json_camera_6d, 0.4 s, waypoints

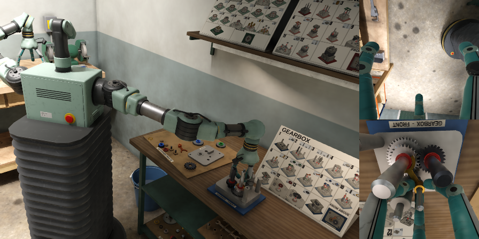R 280 253 1257, -9 89 44, -19 -45 87, 19, tips 0 -17 146, 15 9 147, -15 9 147. L -871 -334 1684, -9 89 44, 98 14 -10, 142, tips 0 82 147, 71 -41 147, -71 -41 147. Base. Camera 842, 9 -89 -44
{"right": {"position": [0.280, 0.253, 1.257], "rotation": [-0.977, 0.006, -0.212, -0.192, -0.450, 0.872], "gripper": 0.019, "thumb": [0.000, -0.017, 0.146], "index": [0.015, 0.009, 0.147], "middle": [-0.015, 0.009, 0.147]}, "left": {"position": [-0.871, -0.334, 1.684], "rotation": [0.152, -0.425, 0.892, 0.985, 0.145, -0.099], "gripper": 0.142, "thumb": [0.000, 0.082, 0.147], "index": [0.071, -0.041, 0.147], "middle": [-0.071, -0.041, 0.147]}, "base": [0.000, 0.000, 0.000]}

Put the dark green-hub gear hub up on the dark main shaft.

{"right": {"position": [0.287, 0.164, 1.220], "rotation": [-0.977, 0.006, -0.213, -0.193, -0.450, 0.872], "gripper": 0.051, "thumb": [0.000, -0.033, 0.147], "index": [0.029, 0.017, 0.147], "middle": [-0.029, 0.018, 0.147]}, "left": {"position": [-0.871, -0.334, 1.683], "rotation": [0.152, -0.425, 0.892, 0.985, 0.144, -0.100], "gripper": 0.142, "thumb": [0.000, 0.082, 0.147], "index": [0.071, -0.041, 0.147], "middle": [-0.071, -0.041, 0.147]}, "base": [0.000, 0.000, 0.000]}
